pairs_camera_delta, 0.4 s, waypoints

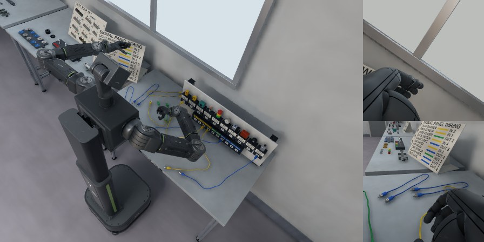R -159 -34 1564, -66 57 49, -28 -79 55, 14, tips 14 20 90, 14 58 91, 5 36 63, -8 34 56, -18 33 50. L -360 -481 1570, 92 32 23, -12 78 -61, 81, tips 13 10 103, 18 -89 104, 3 -90 105, -11 -90 102, -24 -88 86. Base. Camera 1390, 13 -60 -79

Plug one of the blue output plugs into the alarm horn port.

R: position x=-32 y=+64 z=+103 grip=+1 thumb thumb_x=+0 thumb_y=+0 thumb_z=+0 index index_x=+0 index_y=+1 index_z=+0 middle middle_x=+0 middle_y=+0 middle_z=+0 ring ring_x=+0 ring_y=+0 ring_z=+1 little little_x=+0 little_y=+0 little_z=+1 | L: rotation rx=+0.1 ry=+0.0 rz=+0.0 thumb thumb_x=+0 thumb_y=+0 thumb_z=+0 | base forward=+0 left=+0 turn_left=+0.0
